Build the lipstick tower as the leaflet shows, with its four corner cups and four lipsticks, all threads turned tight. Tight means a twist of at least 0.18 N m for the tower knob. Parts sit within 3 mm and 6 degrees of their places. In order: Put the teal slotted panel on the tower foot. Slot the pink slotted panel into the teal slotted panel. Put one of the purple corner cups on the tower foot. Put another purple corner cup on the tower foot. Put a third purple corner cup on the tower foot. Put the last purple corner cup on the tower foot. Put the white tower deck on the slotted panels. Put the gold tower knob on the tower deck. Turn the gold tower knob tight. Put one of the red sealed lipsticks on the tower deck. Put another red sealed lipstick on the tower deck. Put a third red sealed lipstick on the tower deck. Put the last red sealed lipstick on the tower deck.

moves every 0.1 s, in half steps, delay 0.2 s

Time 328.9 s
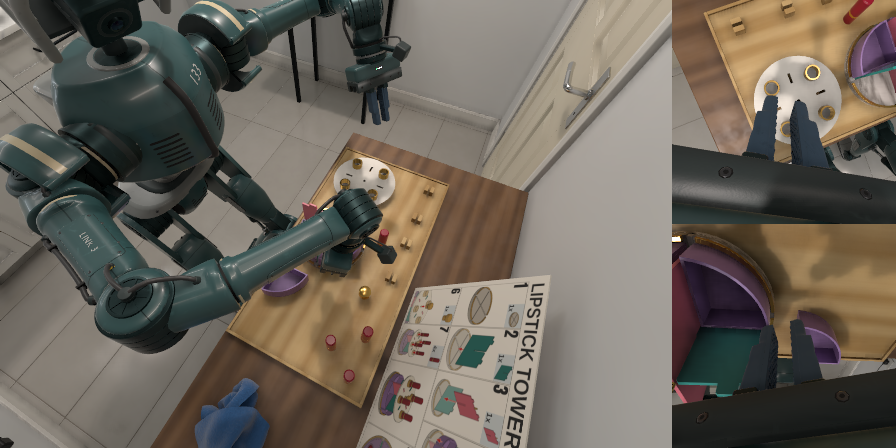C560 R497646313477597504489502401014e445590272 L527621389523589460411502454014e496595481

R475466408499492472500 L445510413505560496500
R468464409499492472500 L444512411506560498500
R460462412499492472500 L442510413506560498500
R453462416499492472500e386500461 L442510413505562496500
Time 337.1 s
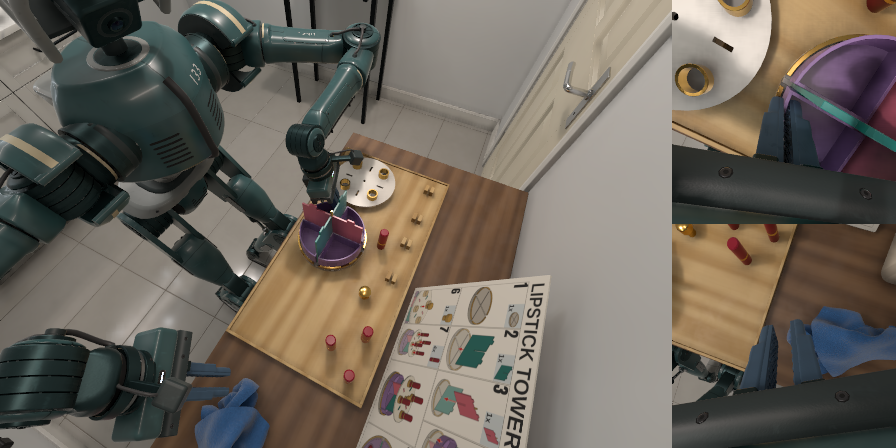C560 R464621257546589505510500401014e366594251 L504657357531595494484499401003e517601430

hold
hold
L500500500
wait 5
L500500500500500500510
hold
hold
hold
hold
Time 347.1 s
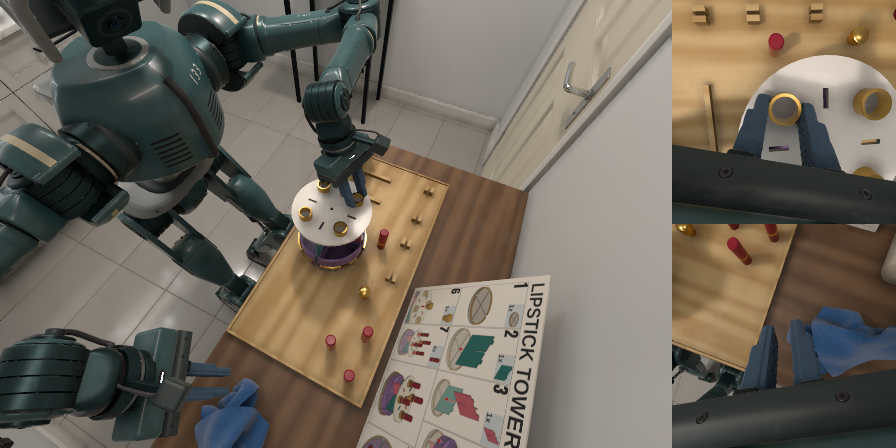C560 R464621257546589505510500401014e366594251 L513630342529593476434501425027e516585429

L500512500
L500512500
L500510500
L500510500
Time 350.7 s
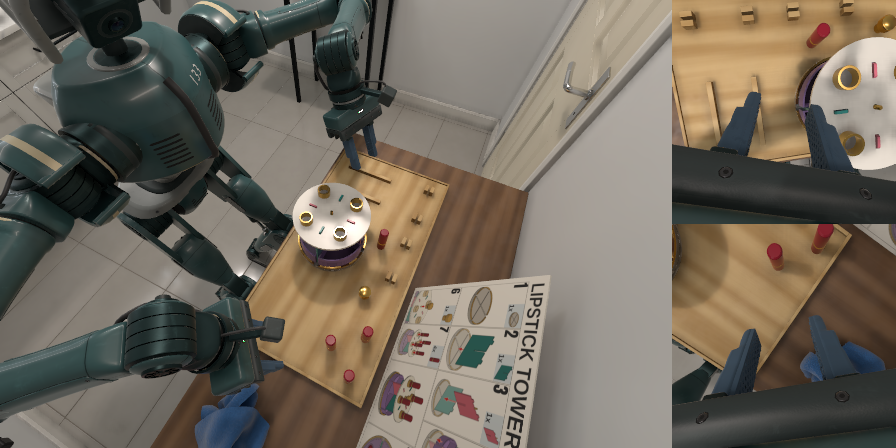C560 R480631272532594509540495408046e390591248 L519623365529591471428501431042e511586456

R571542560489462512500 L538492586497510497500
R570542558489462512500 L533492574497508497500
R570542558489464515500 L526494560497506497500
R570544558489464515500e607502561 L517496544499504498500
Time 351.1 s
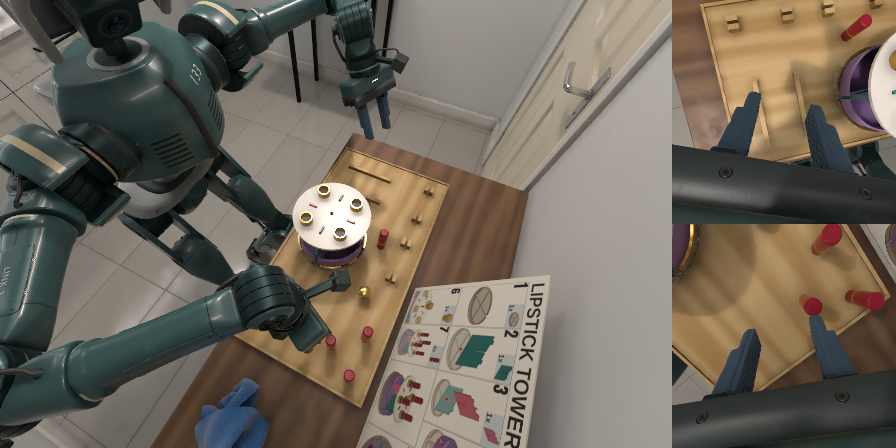C560 R496640285519598509565494424046e415592252 L527621385529589466423501437042e500591476

R567540555491464514500 L512498529499504498500
R559534546491468511500 L506498513
R550530539492474509500
R537522527494482505500
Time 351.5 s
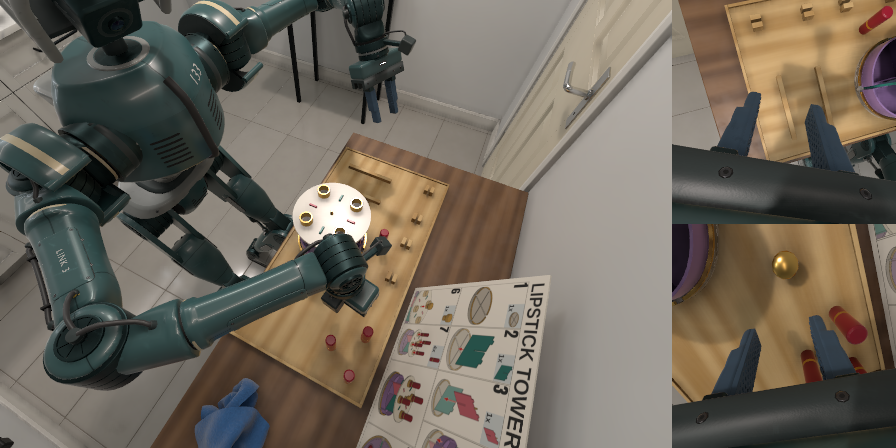C560 R512650299504600504586498448046e442594269 L532620395529588463420501440042e492593485

R523514517495488504500 L500500500
R511506509
hold
hold
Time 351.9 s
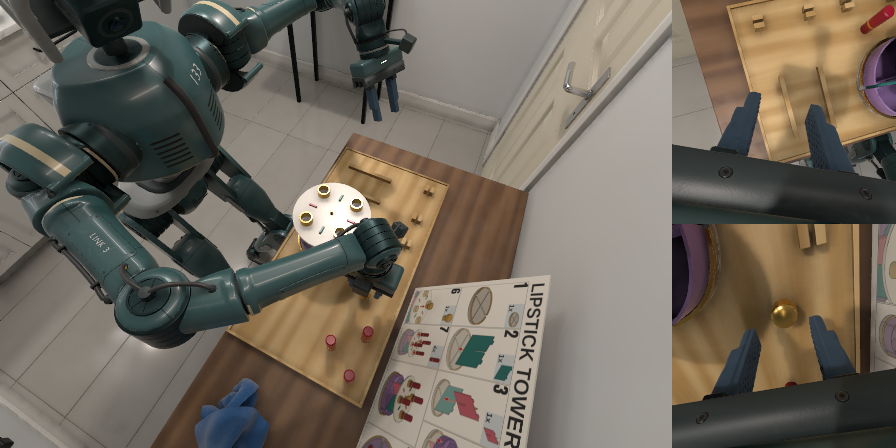C560 R519654304499600500591501459046e449595276 L532620395529588463420501440042e492593484

hold
R499512498
R499526498
R499536498
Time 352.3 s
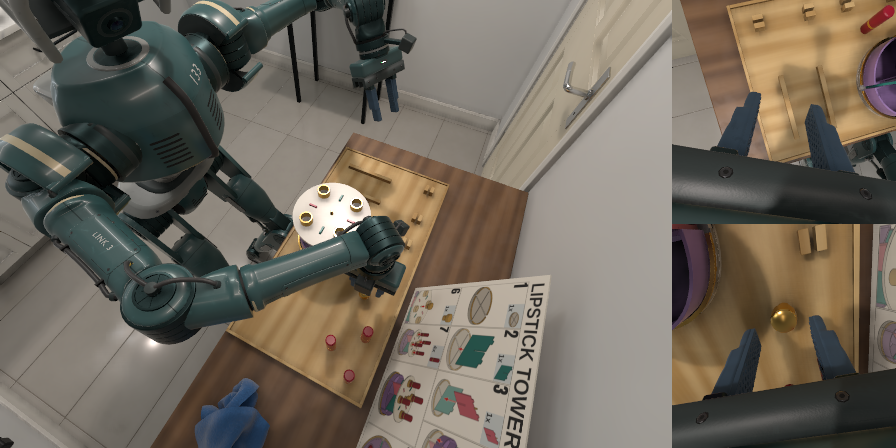C560 R519655305499600500591501459046e449596277 L532620395529588463420501440042e492593484

R500538500
R498532501
R500522500
R500512500
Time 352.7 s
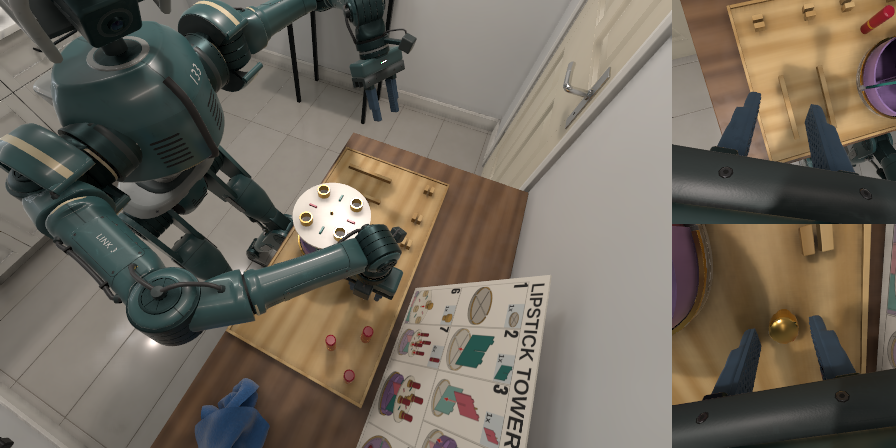C560 R519661304499600500591501459046e449599277 L532620395529588463420501440042e492593484

hold
hold
R500500500500498500460
R500500500500498500460
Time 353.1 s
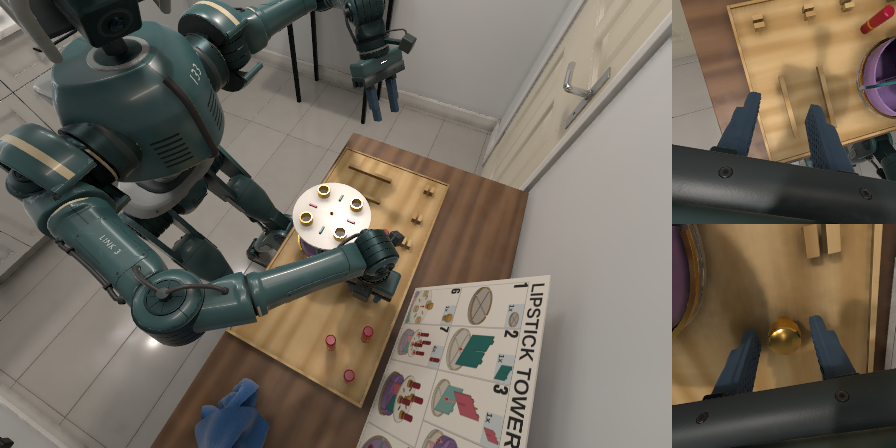C560 R519665305499600500591501459046e449600277 L532620395529588463420501440042e492593484

R500500500500500500460
R500498500500500500467
hold
hold
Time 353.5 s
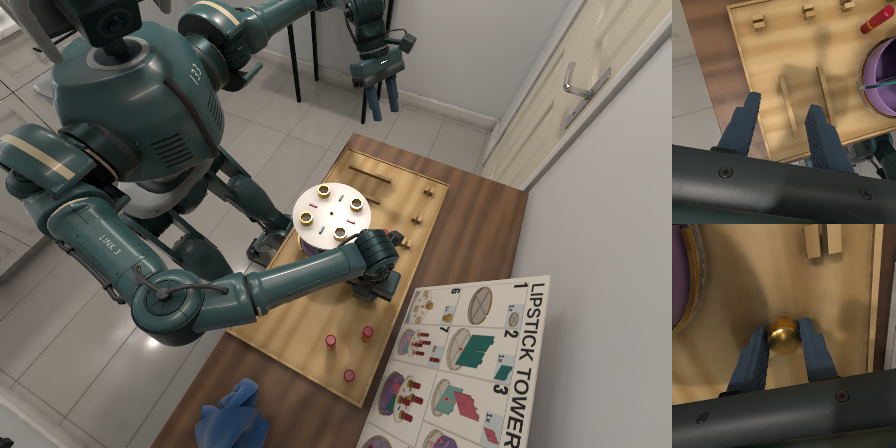C560 R519665305499600500592501460027e449600277 L532620395529588463420501440042e492593484

R500500500
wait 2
R500482500
R500458500
R498428504500498500500
R495408510500494500500
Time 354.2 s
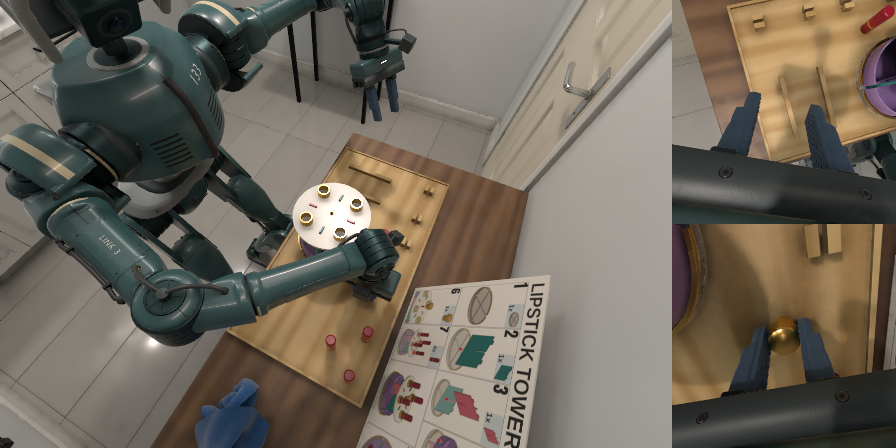C560 R519663305499600500592501460027e449600277 L532620395529588463420501440042e492593484

R492398518500486500500
R487398527500478500500
R477404544500468500500
R469416556500458500500
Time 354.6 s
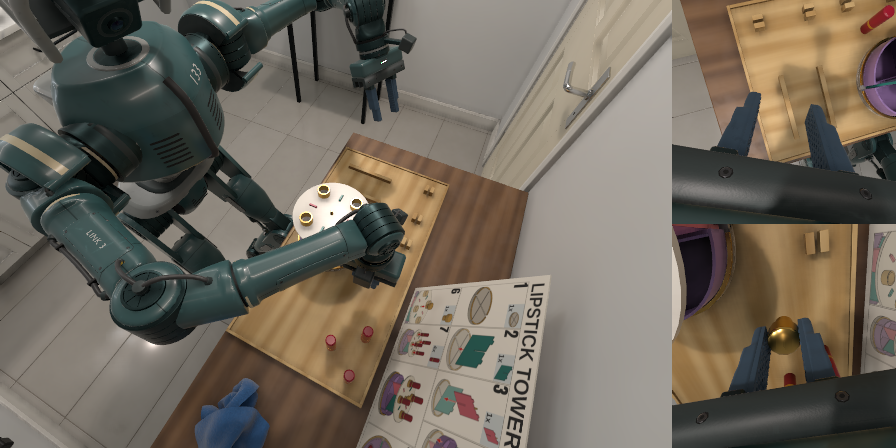C560 R518645306500600500594500465027e448591276 L532620395529588463420501440042e492593484

R463434570501446502500
R458452579500440503500
R458474582498440501500
R459488581500440500500
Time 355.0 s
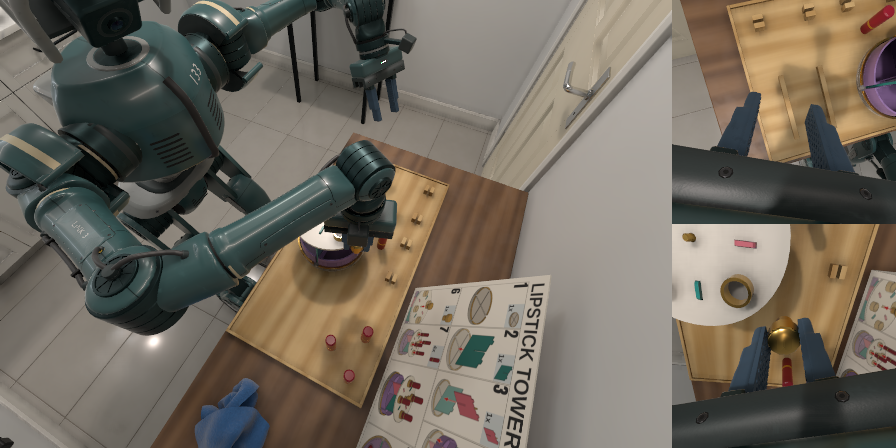C560 R511627318500600500600500496027e448582278 L532620395529588463420501440042e492593484

R463506570501448502500
R471516555501458502500
R484524533500476500500
R495526515500490500500
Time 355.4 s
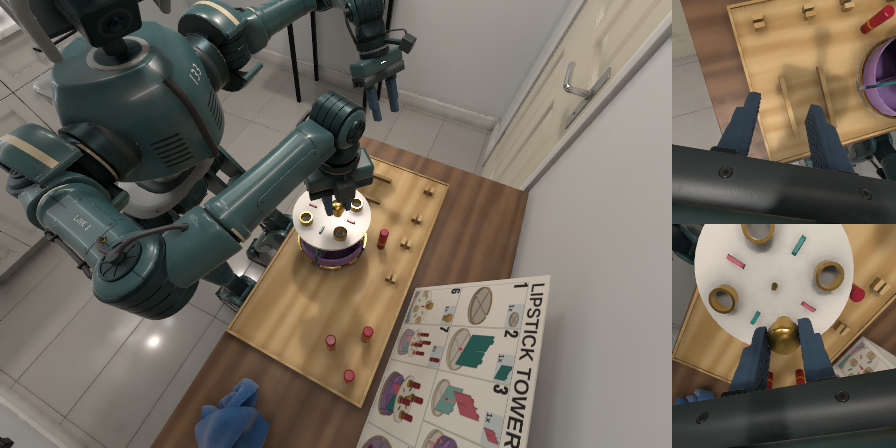C560 R502624335500600499592501539027e450580281 L532620395529588463420501440042e492593484

R498518504
hold
hold
hold
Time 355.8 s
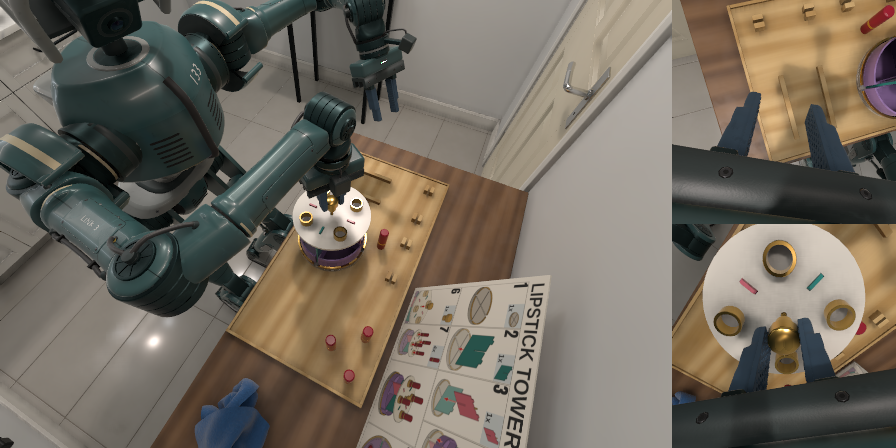C560 R500628339499600499587501549027e452583282 L532620395529588463420501440042e492593484

R500502500
R500508500
R500510500
R500510500
R500510500
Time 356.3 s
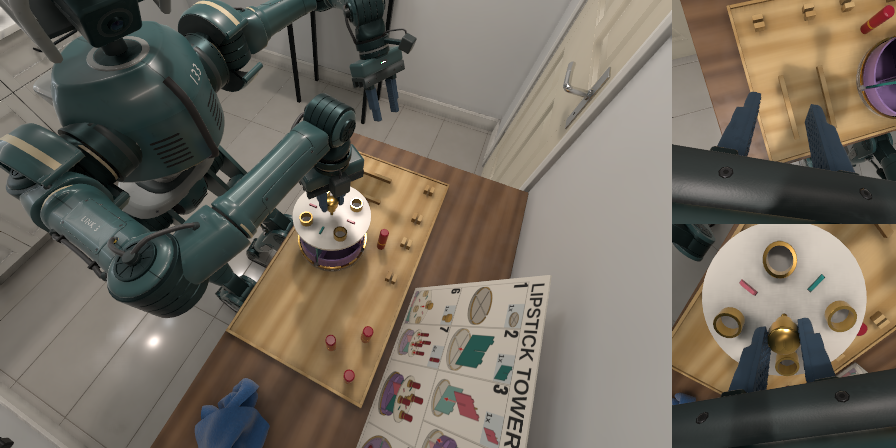C560 R500629339499600499587501549027e452583282 L532620395529588463420501440042e492593484

R500512500
R500510500
R500510500
R500508500
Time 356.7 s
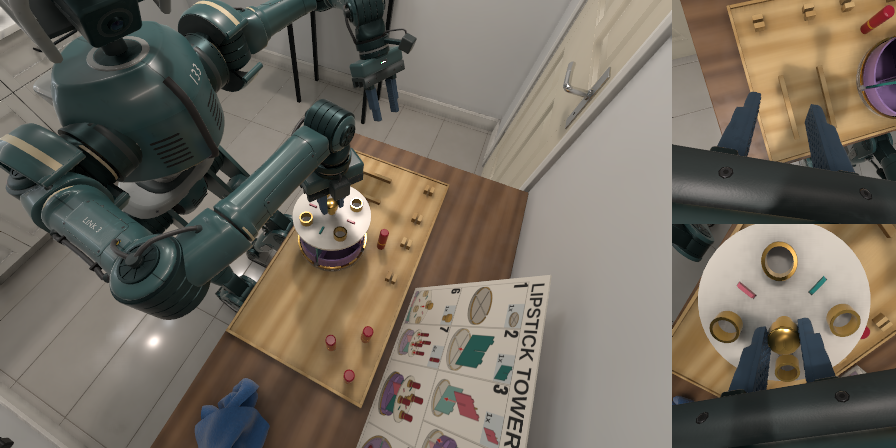C560 R500632339499600499587501549027e452584282 L532620395529588463420501440042e492593484

hold
R500500500
hold
hold
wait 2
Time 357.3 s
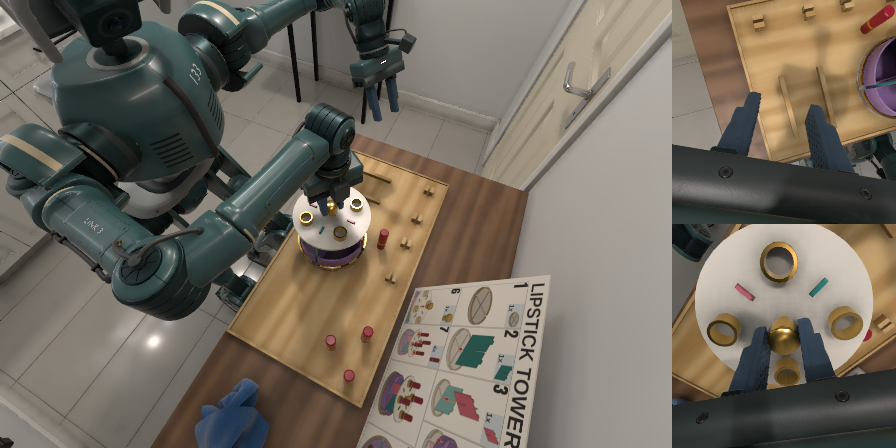C560 R500633339499600499587501549027e452585282 L532620395529588463420501440042e492593484

hold
R500500500500506500500
R500500500500544500500
R500500500500584500500
R500500500502604499500
R500500500502608499500
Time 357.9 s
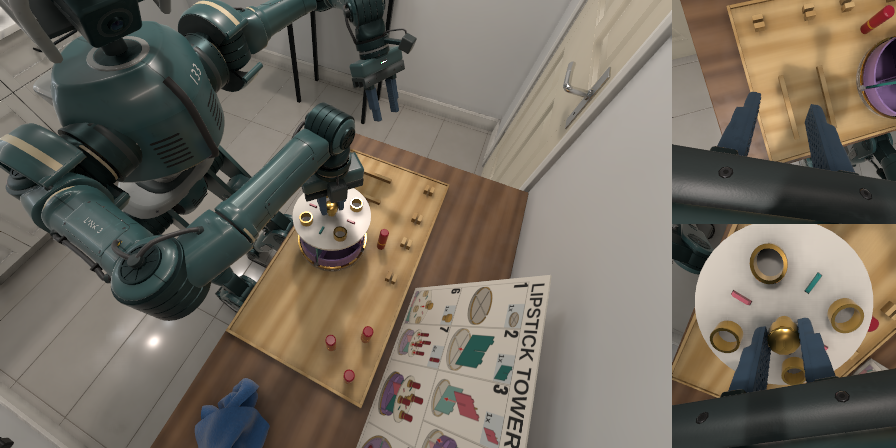C560 R500633339499600499598501519027e452584282 L532620395529588463420501440042e492593484

R500500500500608500500
R500500500500606500500
R500500500500608500500
R500500500500608500500e497482503
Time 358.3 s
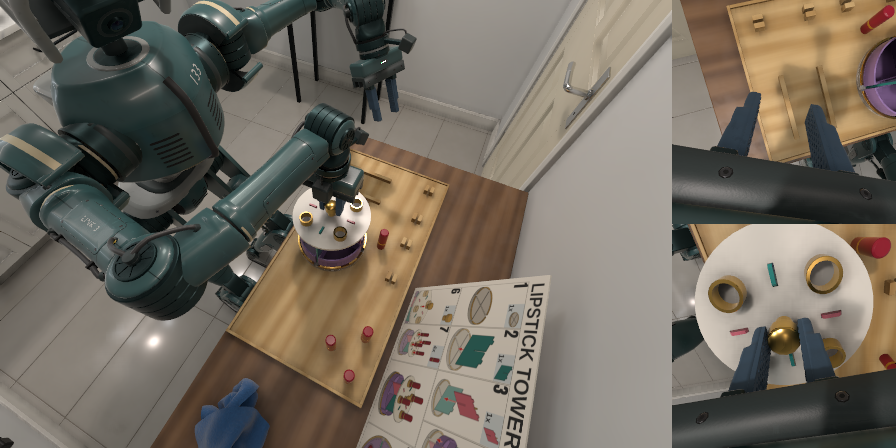C560 R500633339499600499587500451027e451583282 L532620395529588463420501440042e492593484

R500500500500606500500
R500500500500608500500
R500498500500608500500
R500498500500608500500
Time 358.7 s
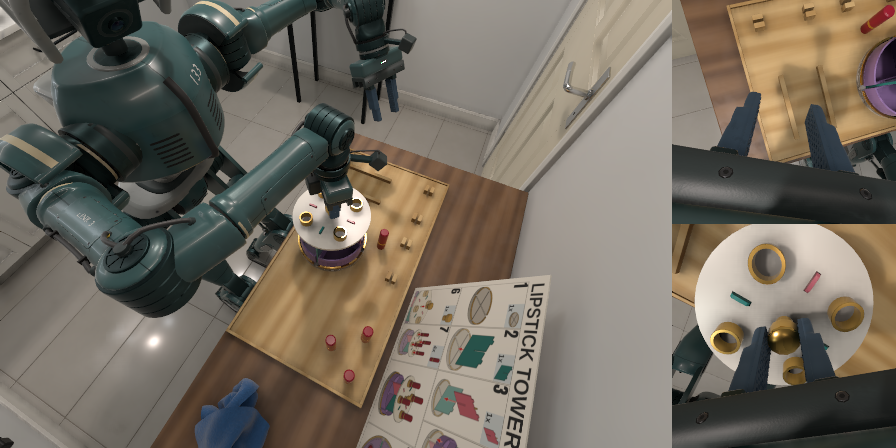C560 R500633339500600499525499403027e450580282 L532620395529588463420501440042e492593484

R500498500500606500500
R500498500500608500500
R500498500500608500500e497478505
R501498502500606500500
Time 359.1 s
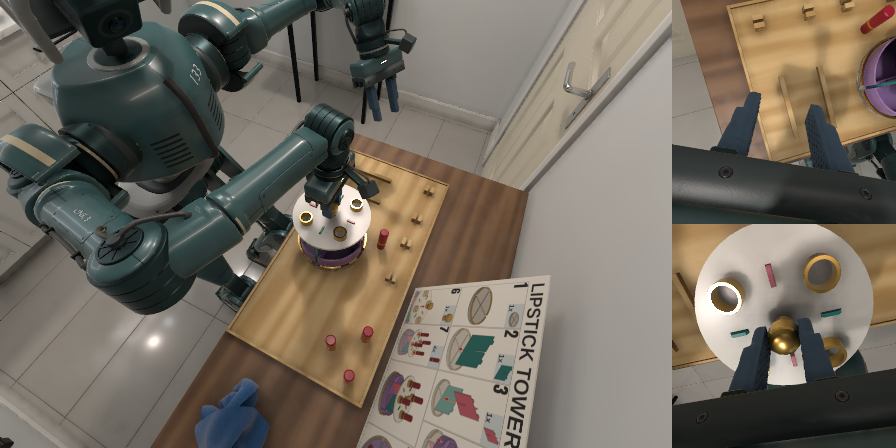C560 R500633339500600499447499415027e450577282 L532620395529588463420501440042e492593484

R501498502500608500500
R500498500500608500500
R500498500502606499500
R500498500502600499500
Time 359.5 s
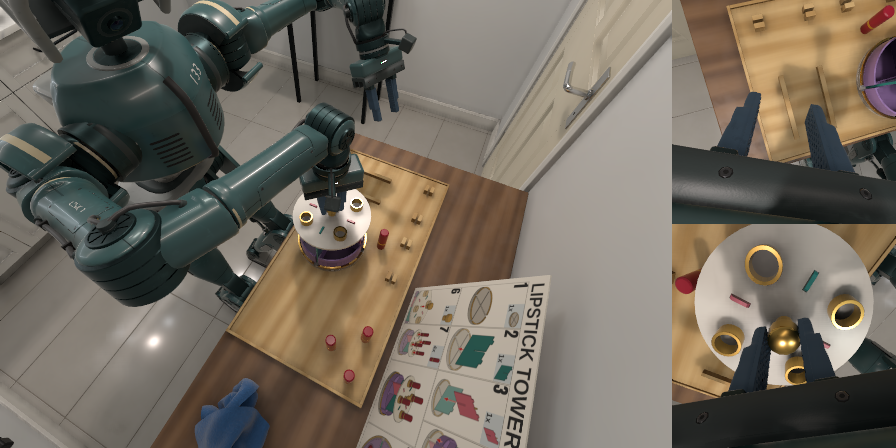C560 R500633339499600499401499490027e449572284 L532620395529588463420501440042e492593484

R500498500500562500500
R501498502500522500500
hold
R500498500
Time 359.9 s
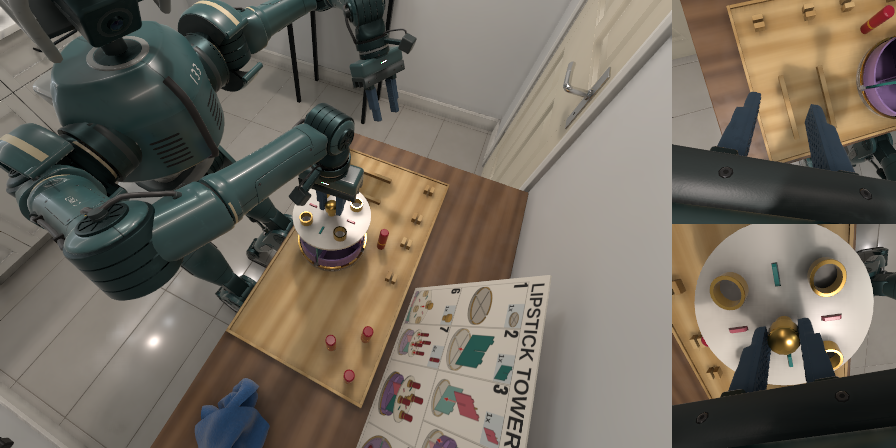C560 R500633339499600499407500537027e449570285 L532620395529588463420501440042e492593484

R500498500500500500511
hold
hold
hold
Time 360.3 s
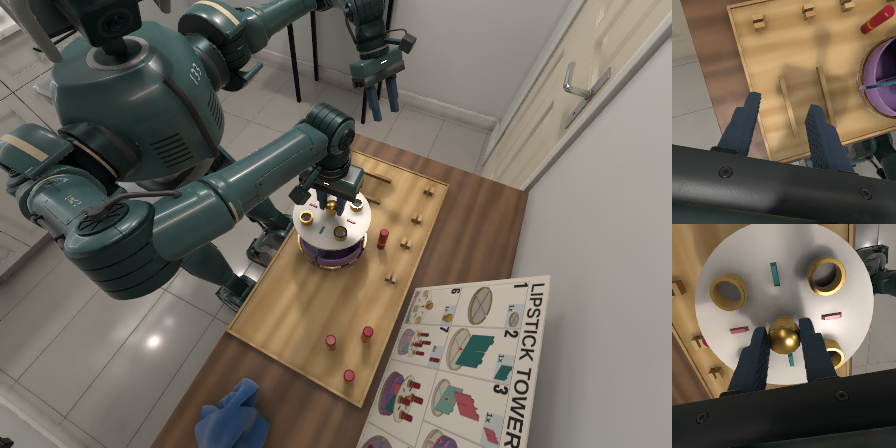C560 R500633339499600499407500537033e449570285 L532620395529588463420501440042e492593484

R500500500500492500500
R500500500500454500500
R499502498500414500500
R499502498500396500500
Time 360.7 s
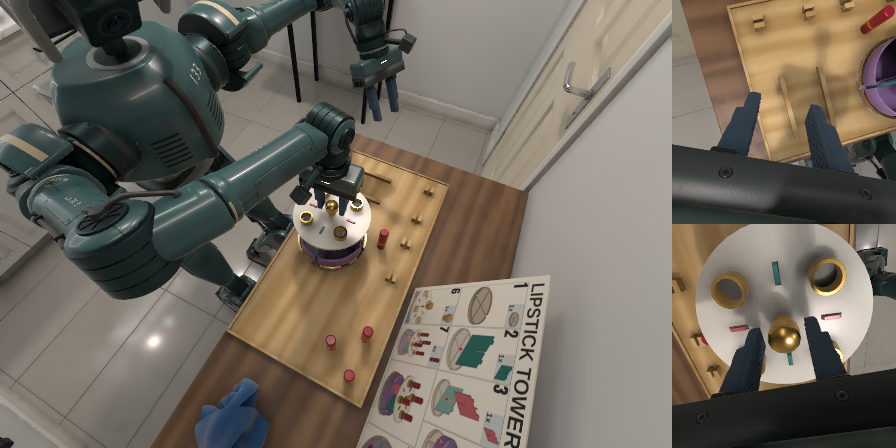C560 R500633339499600499405500531038e449570285 L532620395529588463420501440042e492593485

R500500500500392500500
R500500500499390498500
R500500500500390500500
R500502500500392500500
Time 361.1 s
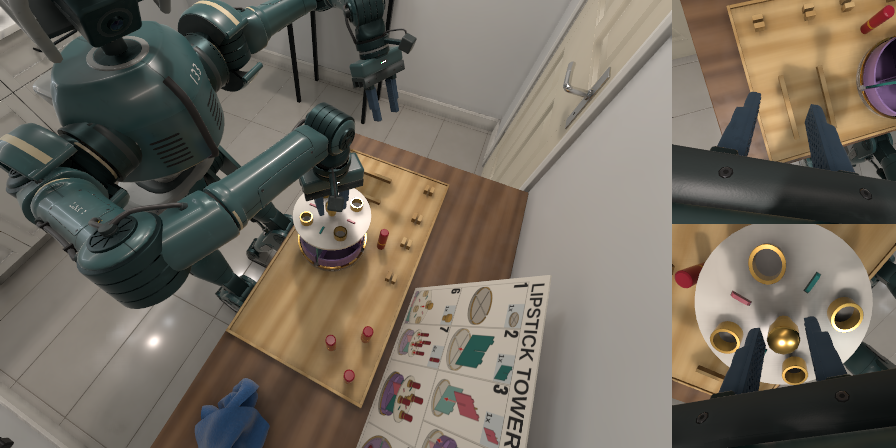C560 R500633339499600499410499455038e449574283 L532620395529588463420501440042e492593484

R500500500500390500500e500508497
R499500498500390500500
R500500500500392500500
R500502500500390500500
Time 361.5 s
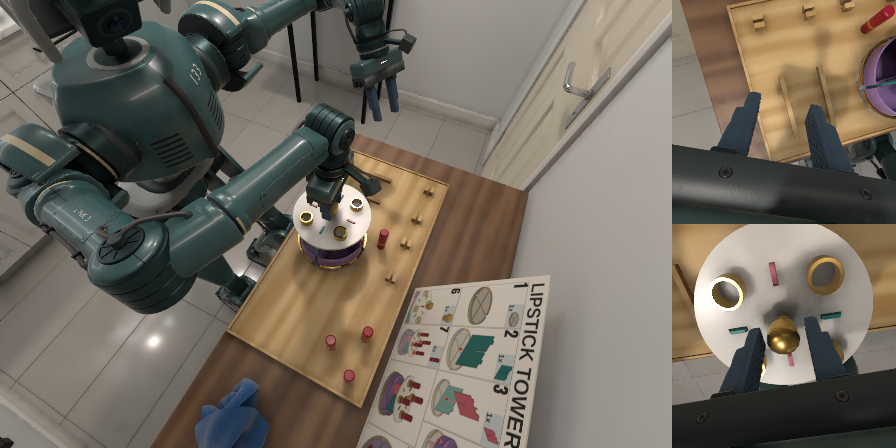C560 R500633339499600499472499404038e450577283 L532620395529588463420501440042e492593485

R500500500500390500500
R500500500502390499500
R500500500500392500500
R500500500499392498500
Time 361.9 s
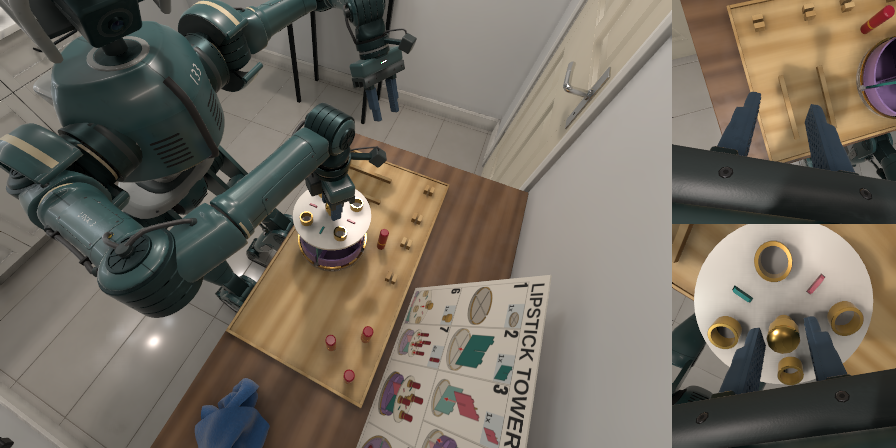C560 R500633339499600499552500414038e451580282 L532620395529588463420501440042e492593484

R500500500500392500500
R500502500500392500500
R500502500500390500500
R500500500500390500500
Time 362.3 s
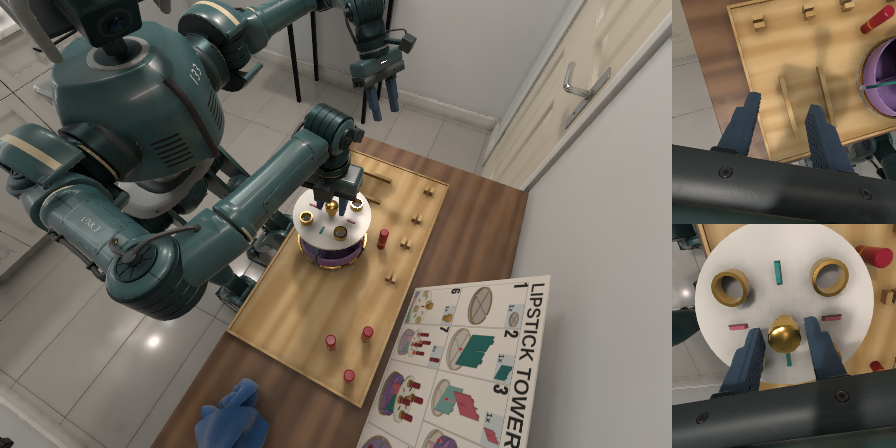C560 R500633339499600499598500479038e451583282 L532620395529588463420501440042e492593484

R500500500500390500500
R500500500500390500500
R500500500500390500500
R500500500500390500500
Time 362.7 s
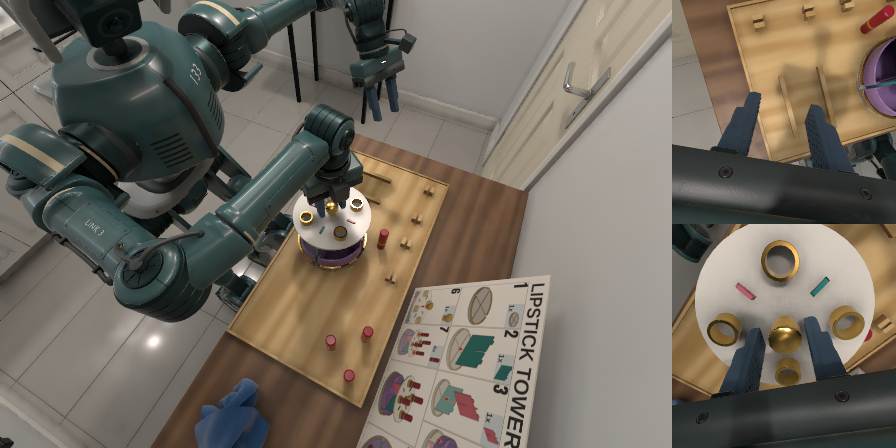C560 R500633339500600499582501558038e452586282 L532620395529588463420501440042e492593484

R500500500500392500500
R500500500500392500500
R500500500500390500500
R500500500500390500500
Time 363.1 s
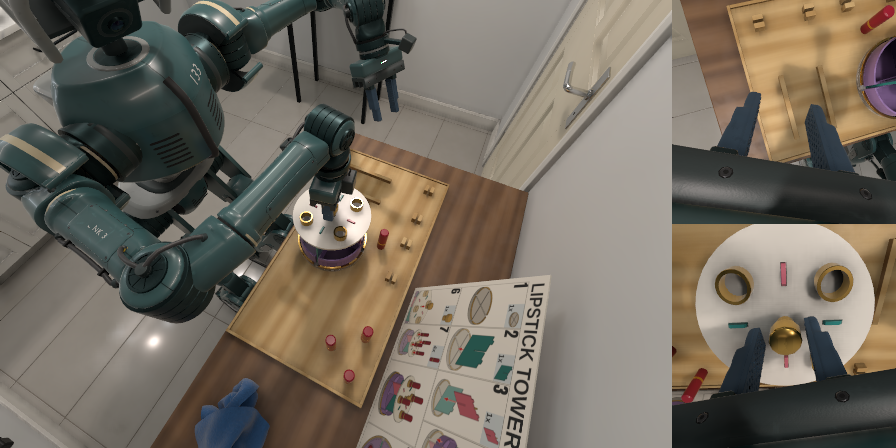C560 R500633339499600499504501600038e452589282 L532620395529588463420501440042e492593484

R500500500500398500500
R500500500500436500500
hold
R500500500500496500500
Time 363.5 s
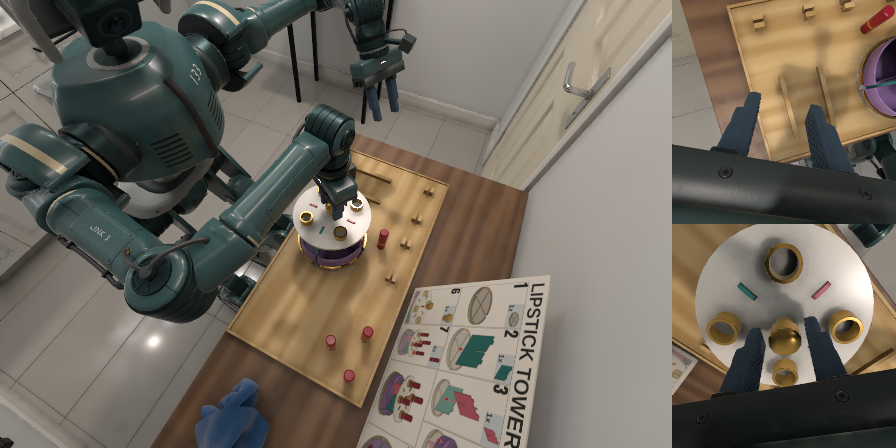C560 R500633339499600499440500580038e452590282 L532620395529588463420501440042e492593484

R500500500500500500463
hold
hold
hold
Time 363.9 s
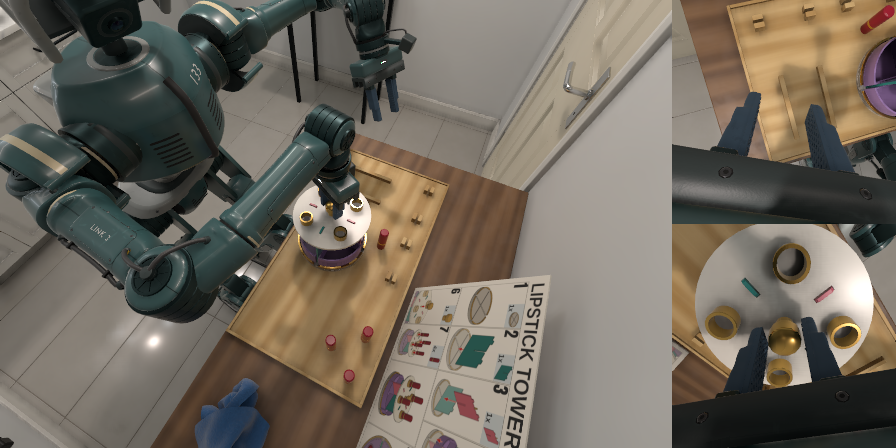C560 R500633339499600499438500579028e452590282 L532620395529588463420501440042e492593484

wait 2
R500500500500546500500e499492498
R500500500500590500500
R500500500500606500500
R500500500500608500500
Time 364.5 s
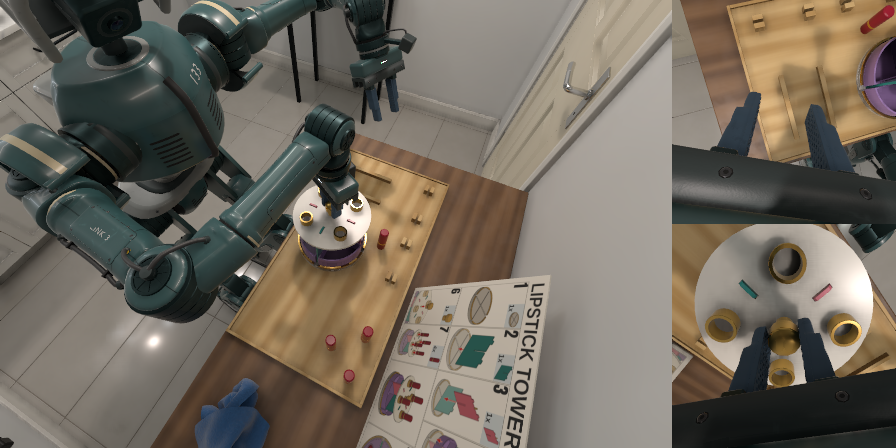C560 R500633339499600499450500587027e452589282 L532620395529588463420501440042e492593485

R500500500500610500500
R502500499500610500500e496488498
R502500499498610501500
R502500499498610501500
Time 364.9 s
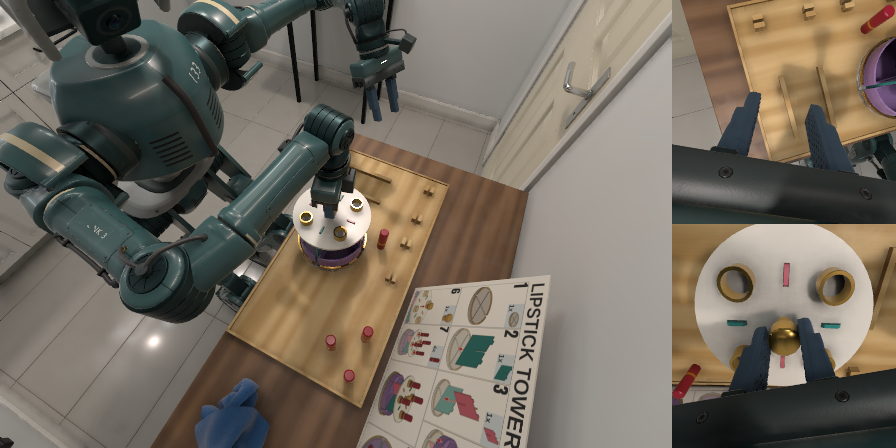C560 R500633339500600500528500596027e452588281 L532620395529588463420501440042e492593485

R500500500500610500500
R499500498500610500500
R499500498500610500500
R500500500498608501500
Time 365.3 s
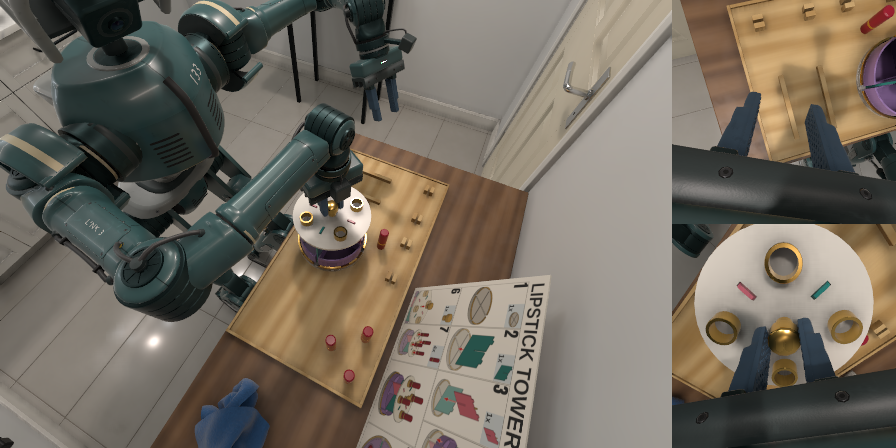C560 R500633339500600500589501545027e452586282 L532620395529588463420501440042e492593484

R500500500498608501500e498480504
R500500500500610500500
R499500498501610502500
R499500498500610500500
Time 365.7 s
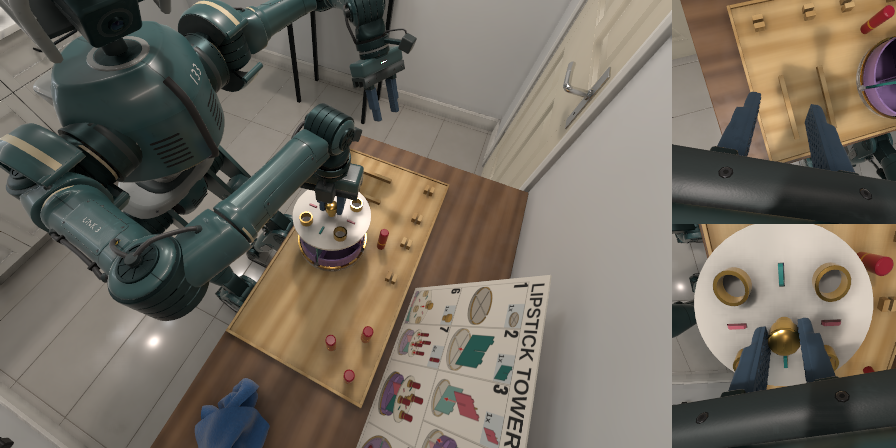C560 R500633339500600499590500456027e451582282 L532620395529588463420501440042e492593484

R500500500500608500500
R500500500500608500500
R500500500500610500500
R498498501500610500500
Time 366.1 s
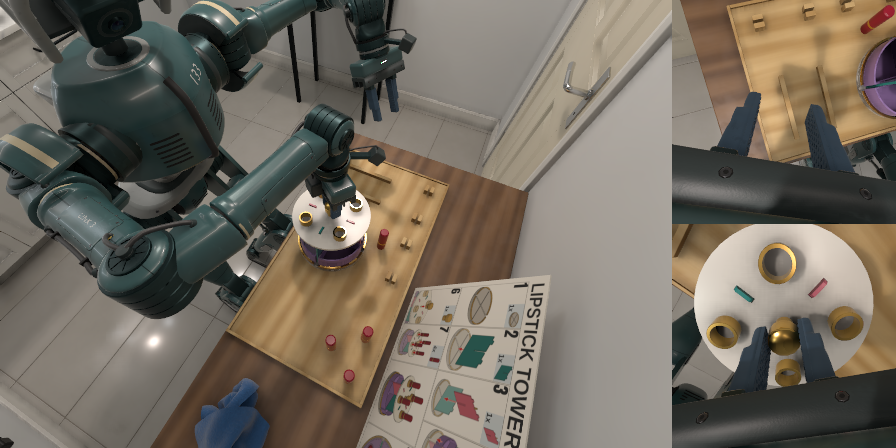C560 R500633339500600499538499408027e451580282 L532620395529588463420501440042e492593484

R498498501500608500500
R500500503500610500500
R501500502500608500500e497478505
R500500500500608500500
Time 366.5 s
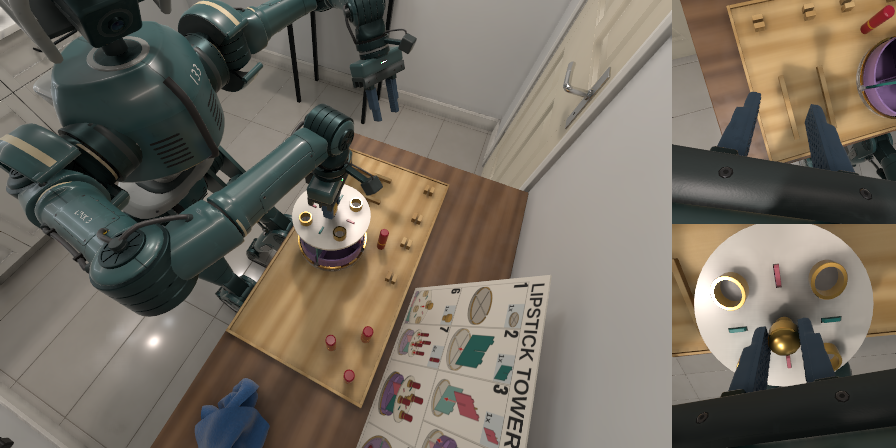C560 R500633339500600499458499409027e450578282 L532620395529588463420501440042e492593484

R500498500502608499500
R500498500502610499500
R501498502502610499500
R501498502500602500500
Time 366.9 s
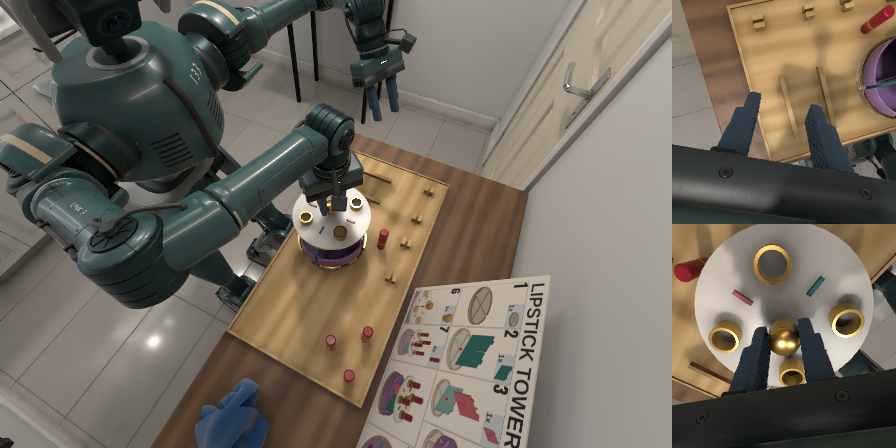C560 R500633339499600499405499468027e449574283 L532620395529588463420501440042e492593485

R501498502502564499500
R500498500502524499500
hold
hold
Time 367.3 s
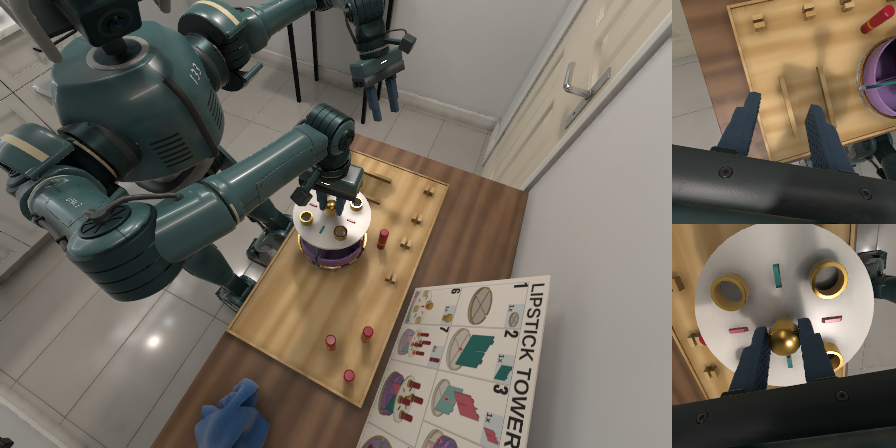C560 R500633339499600499406500535027e449571284 L532620395529588463420501440042e492593485

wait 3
R501496502
hold
hold
R500498500
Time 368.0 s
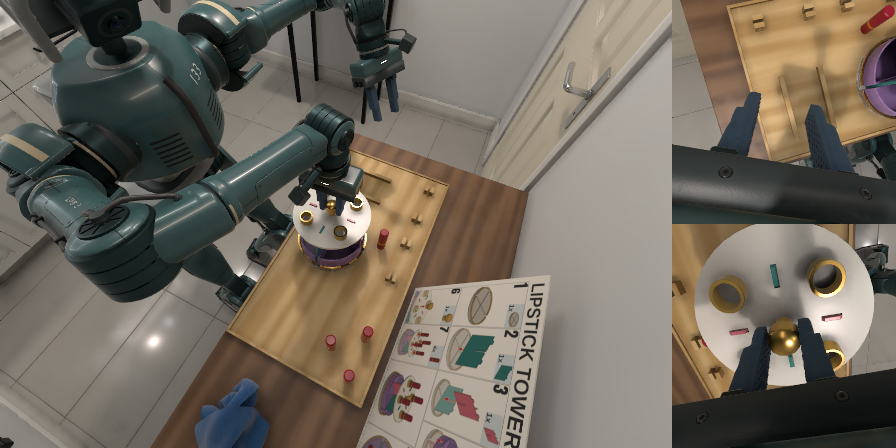C560 R500633339499600499407500537027e449570284 L532620395529588463420501440042e492593485

hold
R500498500500500500511
hold
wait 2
R500502500500474500500
